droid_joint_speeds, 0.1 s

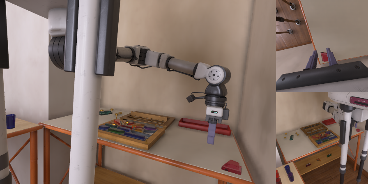R joints 10 98 101 111 87 77 159, 446 -416 95, 1 0 -100, 99 -14 1, 30. Torso joints 637. Base. Camera -139 -311 297, 95 29 -10, 29 -95 6

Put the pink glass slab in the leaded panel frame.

[-0.03, 0.00, -0.01, 0.02, 0.00, -0.01, 0.01, 0.72, 0.000, 0.057, -0.118, -0.01]
